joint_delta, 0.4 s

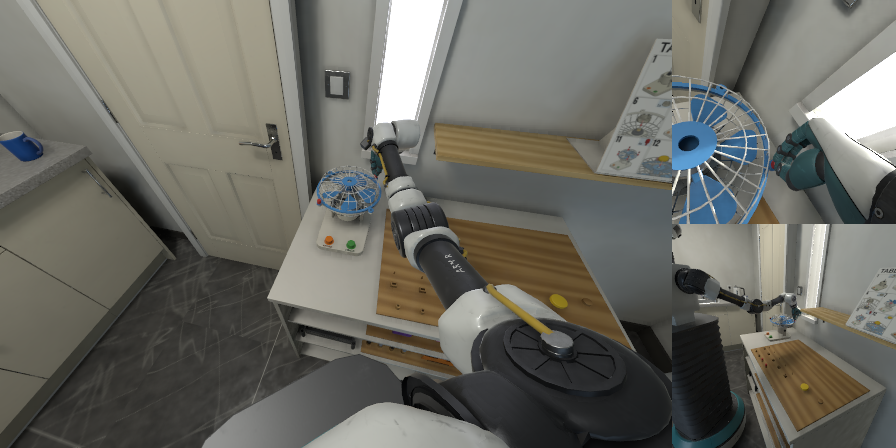R joints 55 25 47 17 -66 -4, 649 -488 188, 0 0 -100, 97 -23 0, 0, tips 16 41 123, 23 50 124, 6 49 123, -10 43 56, -22 42 51. Torso joints 385. Base. Head -26 47. Camera 69 -38 705, 60 -30 -74, -44 -90 1

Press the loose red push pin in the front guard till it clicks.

R501496468501527493500t501510496i499495498m500497498r500500500l501500500 B500500500
